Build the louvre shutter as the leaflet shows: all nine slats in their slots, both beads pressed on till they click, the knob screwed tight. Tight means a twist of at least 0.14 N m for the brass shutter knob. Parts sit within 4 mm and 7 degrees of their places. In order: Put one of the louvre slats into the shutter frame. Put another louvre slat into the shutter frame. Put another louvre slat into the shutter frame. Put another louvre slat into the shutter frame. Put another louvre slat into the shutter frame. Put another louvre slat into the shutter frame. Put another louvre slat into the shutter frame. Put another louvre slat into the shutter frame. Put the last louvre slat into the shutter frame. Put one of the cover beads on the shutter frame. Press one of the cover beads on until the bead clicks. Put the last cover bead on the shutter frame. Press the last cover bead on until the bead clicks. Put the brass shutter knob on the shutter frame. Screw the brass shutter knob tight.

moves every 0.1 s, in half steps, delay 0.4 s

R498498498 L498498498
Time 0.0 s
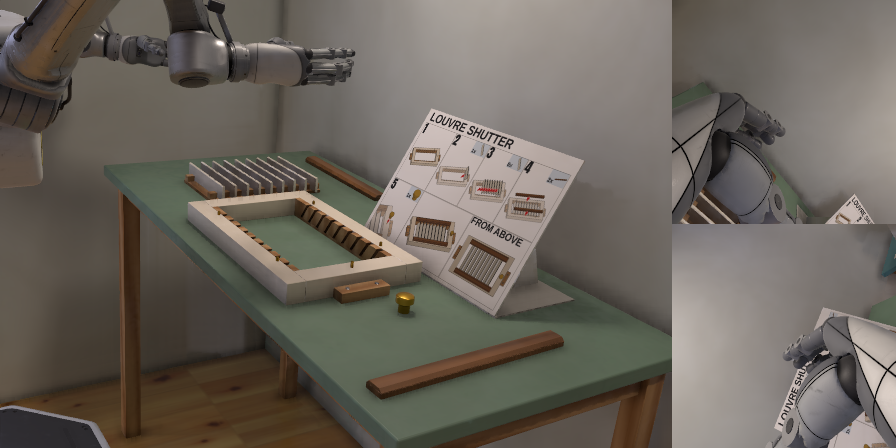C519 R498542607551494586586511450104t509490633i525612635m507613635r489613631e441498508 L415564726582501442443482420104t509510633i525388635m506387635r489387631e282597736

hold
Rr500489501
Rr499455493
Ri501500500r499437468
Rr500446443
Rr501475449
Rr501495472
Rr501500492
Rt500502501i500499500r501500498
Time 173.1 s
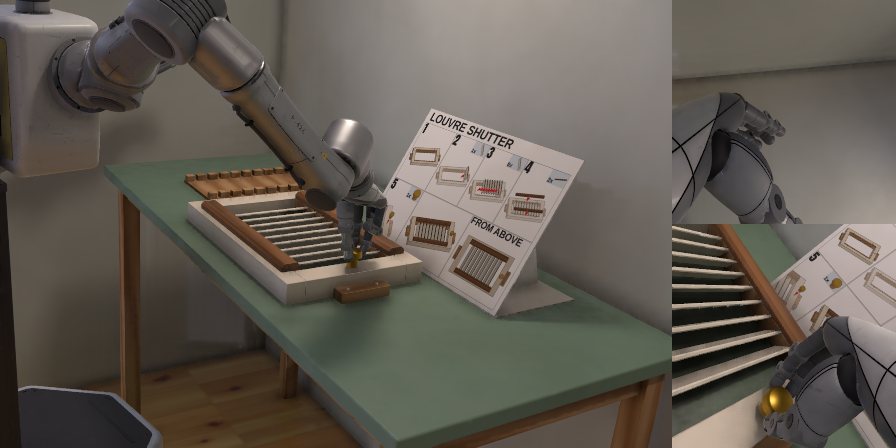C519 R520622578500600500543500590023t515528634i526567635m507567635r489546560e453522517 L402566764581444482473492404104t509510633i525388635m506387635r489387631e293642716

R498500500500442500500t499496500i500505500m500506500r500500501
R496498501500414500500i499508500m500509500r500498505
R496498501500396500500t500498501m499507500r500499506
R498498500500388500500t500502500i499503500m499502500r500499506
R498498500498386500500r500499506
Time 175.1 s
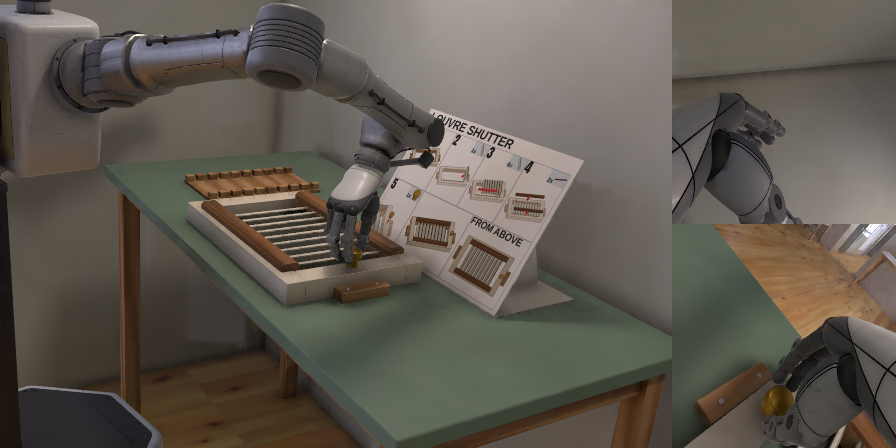C519 R519623577500600501453501412034t514525634i525576635m506576635r489544571e486533541 L402566764581444482473492404104t509510633i525388635m506387635r489387631e293642716

R498496500500386498500
R498496502502388498500e415490434
R496496503502388498500
R496498503502386498500
R496498501502394500500
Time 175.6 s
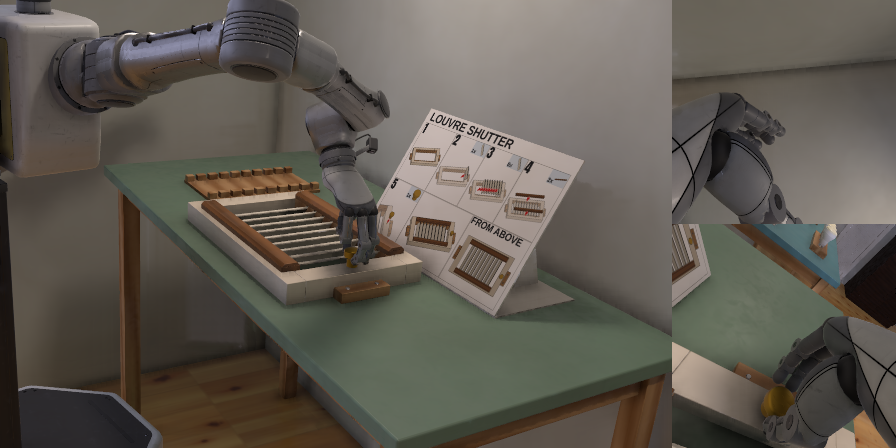C519 R520623577499600500551500414034t514525634i525576635m506576635r489544571e476529531 L402566764581444481473492404104t509510633i525388635m506387635r489387631e292642716

R496496503504406499500e435484471
R496494503504416499500e459472490
R500492500505442497500
R504494497505474495500
R500496500504494497500
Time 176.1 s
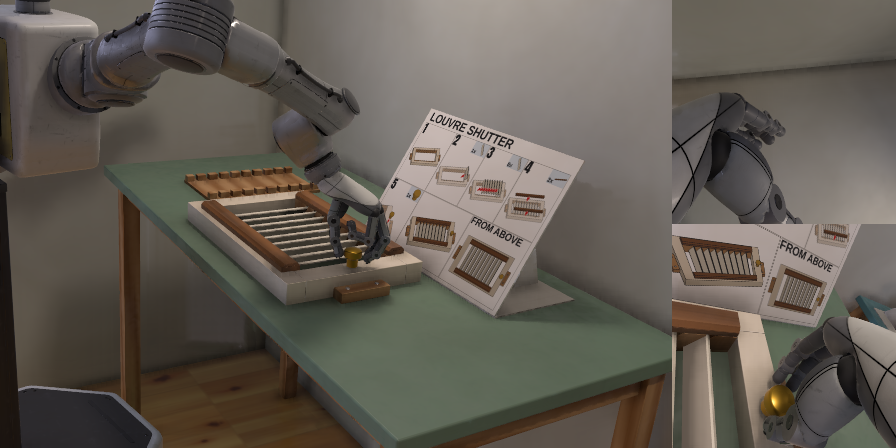C519 R520623577499600498600501496034t514525634i525576635m506576635r489544571e455526517 L402566763581445481473492404104t509510633i525388635m506387635r489387631e292642716

R498496500
hold
Rt500502500m500499500
Rt500501500i500496500m500496500
R498498500500502500500i500495500m500495500
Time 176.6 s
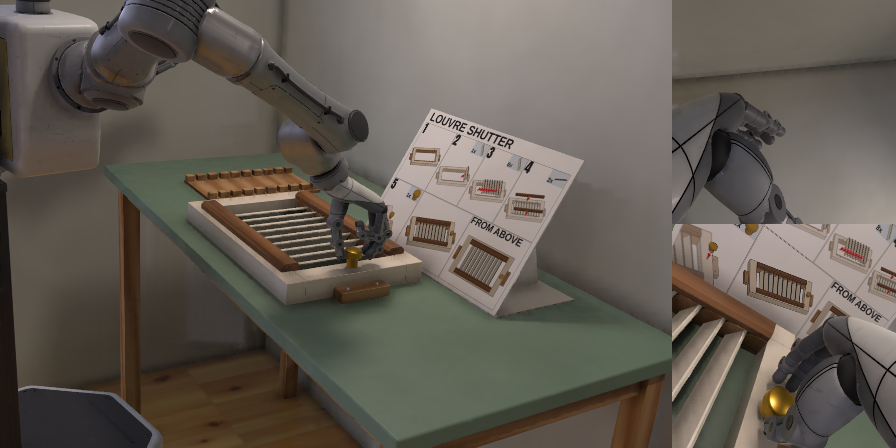C519 R520622577500600499592500538034t514525634i525576635m506576635r489544571e450522515 L402566764581445482473492404104t509510633i525388635m506387635r489387631e293642716

Ri500495500m500495500
R498498500500504500500i500495500m500495500
R498498500500506500500i500495500m500495500
R498498500500510500500i500495500m500495500
R496498501500526500500t500504500i500499500m500499500
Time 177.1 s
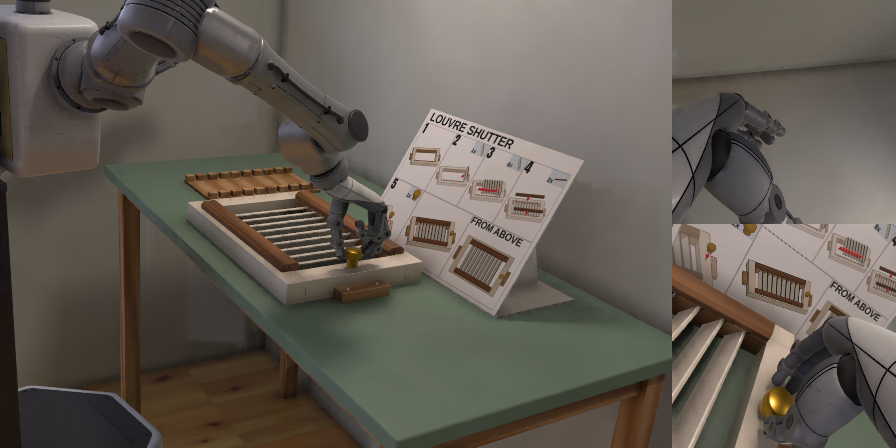C519 R520622577500600500593500537030t514525635i525572635m506572635r489544571e450522515 L402566764581445482473492404104t509510633i525388635m506387635r489387631e293642716

R496500499500544500500t501514497i499496498m500496498r500500499
R496500499500570500500t502522494i499492497m500491496r500500497
R498498498498594500500t503526492i498488496m500487494
R500498498498608500500t502524493r500500497
R498498498498612500500t502524493i498487496m499486494r500500497
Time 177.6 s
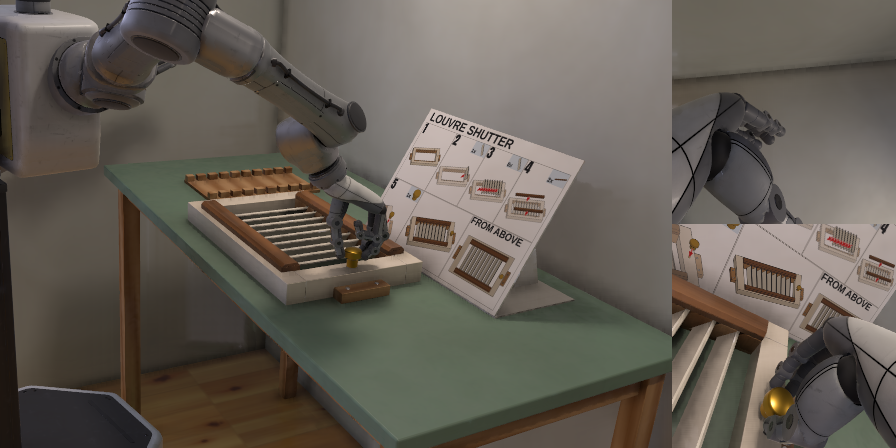C519 R520622577500600500597500523026t514526635i526568636m506569636r489544571e450523515 L402566764581445482473492404104t509510633i525388635m506387635r489387631e293642716

R498498498498612500500t502525492r500500497
R498498498496612501500t502525492r500500497
R496498499496612501500t502525492r500501497
R496498501498612502500t502525492r500501497
R496498501498612502500t502525492r500501497
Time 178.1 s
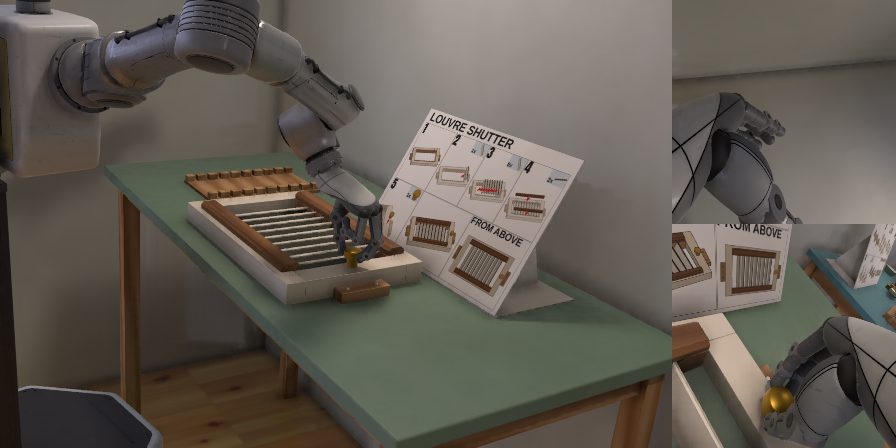C519 R520622577500600502580501440023t515528634i526567635m507568635r489544566e465527522 L402566764581445482473492404104t509510633i525388635m506387635r489387631e293642716

R496498501498612502500t502525492e541514543
R496498501500612502500t502525492i497488496r500501498
R496496501500612500500t502525492
R496498501500612500500t502525493
R496498503502612502500t502525493r500501500
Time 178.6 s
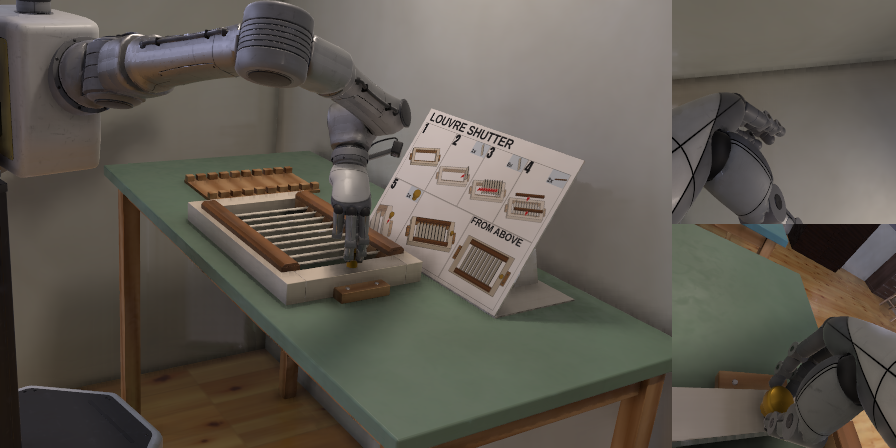C519 R520623577500600500491500400023t515528634i527567635m506568635r489545562e483532537 L402566764581445482473492404104t509510633i525388635m506387635r489387631e293642716

R496496503502612500500t502525493
R496498503502610500500t502525492
R498498502502610500500t502525492
R498496502502610500500t502525492
R498496502502610500500t502525492
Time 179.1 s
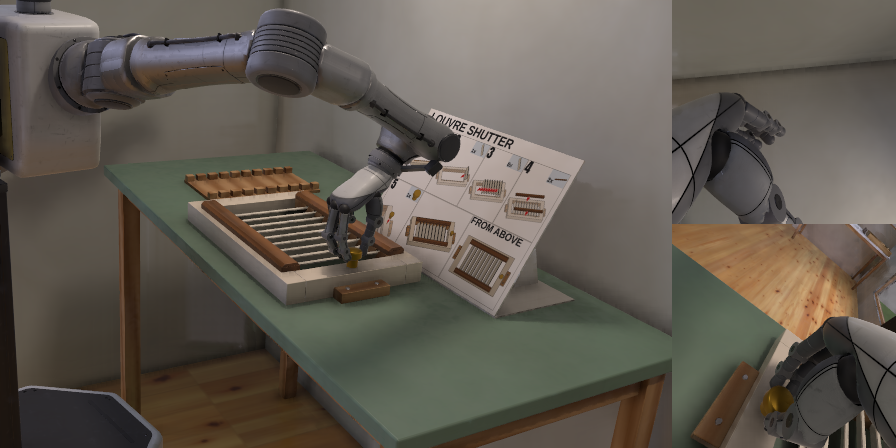C519 R519623577500600500410500456023t515528634i526567635m506568635r489546560e487535541 L402566763581445481473492404104t509510633i525388635m506387635r489387631e293642716

R500498502502610500500t502525492
R500498502504610497500t502525492
R500498502504610497500t502525492e431466453
R500498502502610498500t502524492
R500498502502610498500t502524493e424472457
